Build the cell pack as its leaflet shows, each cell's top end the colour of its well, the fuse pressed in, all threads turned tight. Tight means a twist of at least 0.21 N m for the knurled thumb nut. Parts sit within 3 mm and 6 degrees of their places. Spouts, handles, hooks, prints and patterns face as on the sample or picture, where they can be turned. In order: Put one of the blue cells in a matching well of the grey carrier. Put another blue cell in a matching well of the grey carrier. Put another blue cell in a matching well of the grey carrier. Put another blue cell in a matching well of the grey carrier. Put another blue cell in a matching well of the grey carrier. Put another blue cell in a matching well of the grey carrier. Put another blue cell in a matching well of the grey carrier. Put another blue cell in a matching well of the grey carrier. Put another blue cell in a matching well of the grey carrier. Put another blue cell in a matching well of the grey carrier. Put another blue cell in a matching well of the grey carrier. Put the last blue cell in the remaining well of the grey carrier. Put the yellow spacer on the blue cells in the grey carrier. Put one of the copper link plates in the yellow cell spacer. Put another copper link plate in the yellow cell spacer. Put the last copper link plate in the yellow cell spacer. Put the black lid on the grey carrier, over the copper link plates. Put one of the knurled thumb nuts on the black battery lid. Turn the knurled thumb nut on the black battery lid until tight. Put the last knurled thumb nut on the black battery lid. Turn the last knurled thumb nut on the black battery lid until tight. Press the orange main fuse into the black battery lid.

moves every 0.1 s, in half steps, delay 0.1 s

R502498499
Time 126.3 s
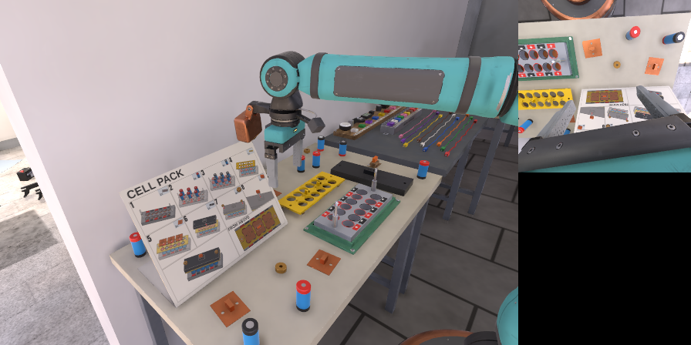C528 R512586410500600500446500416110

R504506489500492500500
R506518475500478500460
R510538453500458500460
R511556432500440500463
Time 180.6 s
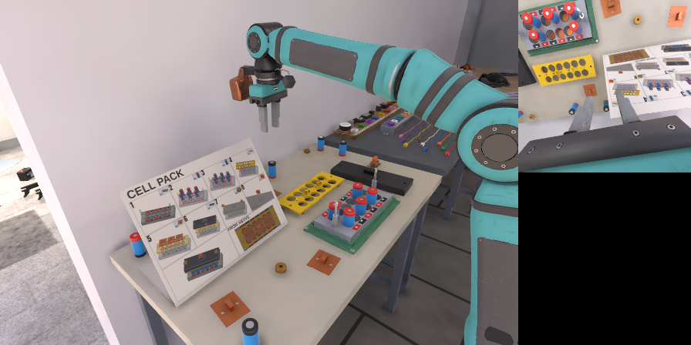C528 R501574454500600500436500423040

B515569523
B514568523
B514565522
B512559520
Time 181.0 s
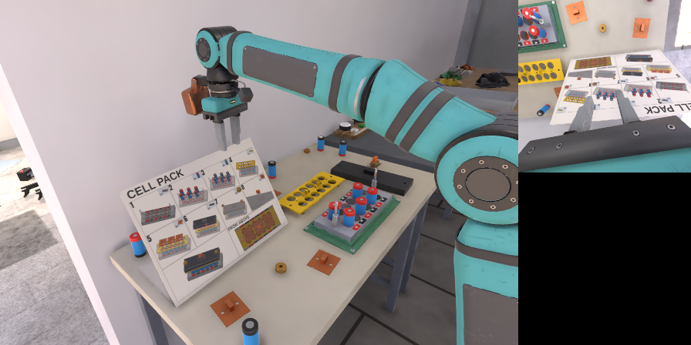C528 R471573420500600500442500419040

B511552517
B509542514
B507531510
B504519506
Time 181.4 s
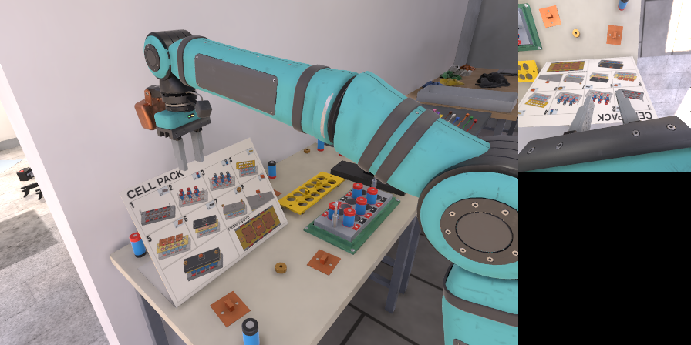C528 R455573400501600500445500416040

hold
hold
hold
hold
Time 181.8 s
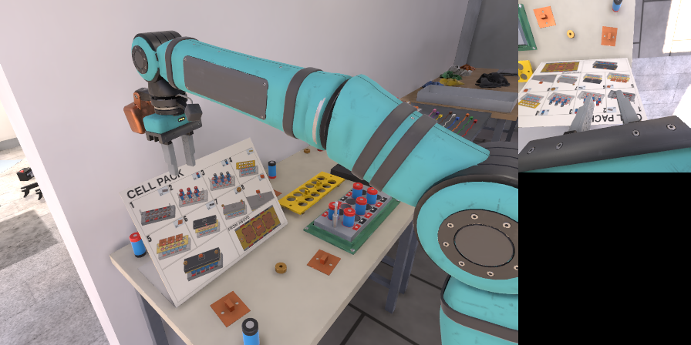C528 R454573398500600500446500416040

hold
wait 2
R478498500502512504500
R448500503506526508512
R409504509512546514500
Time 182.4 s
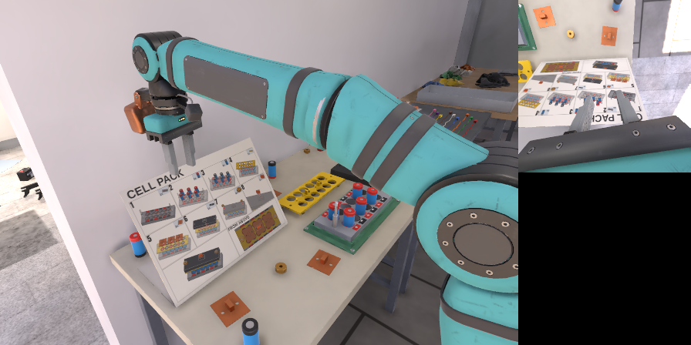C528 R453573398499600500443500418042

R384506513518560518500
R373508513523570520500
R371508514525572519500
R382508514526570516500
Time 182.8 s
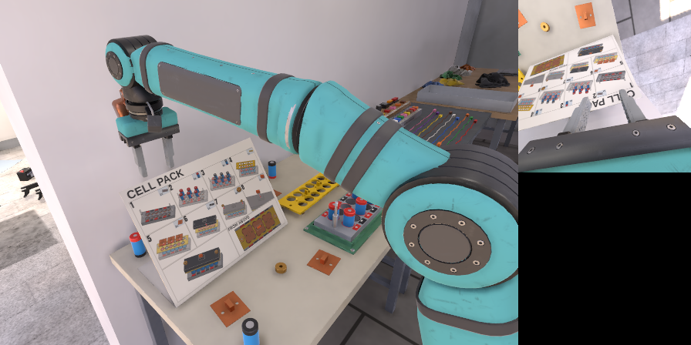C528 R436575401493599510422500438052

R393510515524564513500
R411512515522560509500
R424516517521554507500
R440524523522552505500
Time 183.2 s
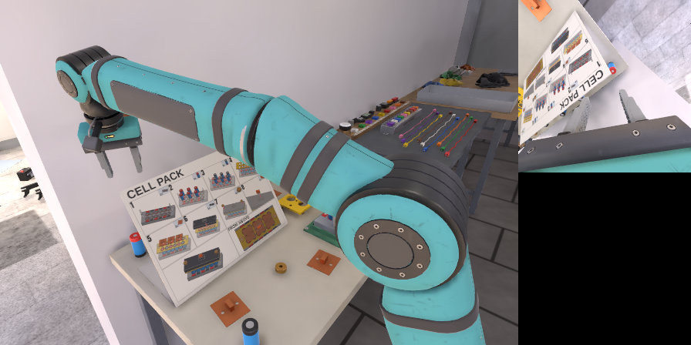C528 R415577404493596528403500477052

R453536527521550503500
R466550535522550500500
R473564540521552498500
R477572545521552497500
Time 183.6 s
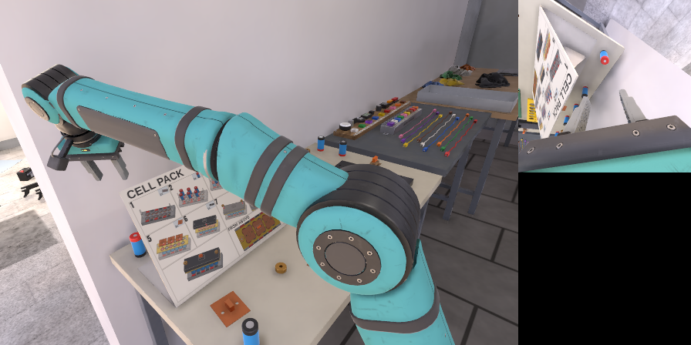C528 R407584409503591541400500507052

R480578541520552495500
R486578536519550493500
R492576529519546493500
R499574521516542492500
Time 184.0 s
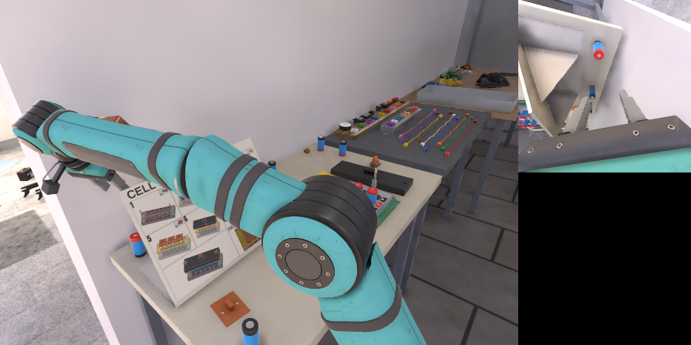C528 R404596416517586547406500534052

R504574513514536493500
R508574507512532492500
R510574502510528493500
R511574499508524494500
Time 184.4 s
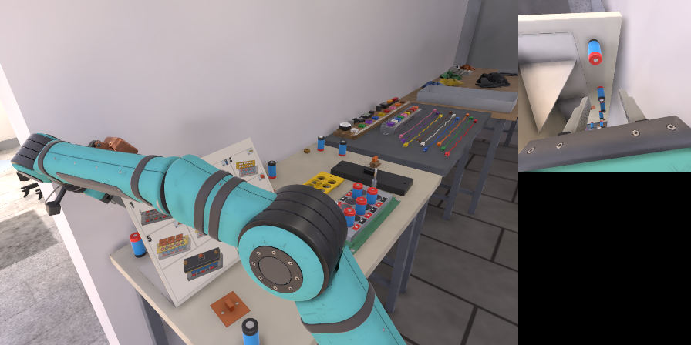C528 R404609419532581549416500554052

R512572496506522495500
R512564496505518496500
R509552496503514496500
R505534497
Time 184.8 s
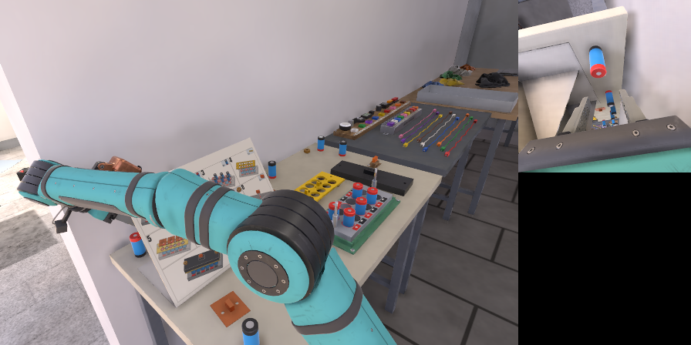C528 R406623419542578547425500566052

R504514498502504499500
hold
hold
hold
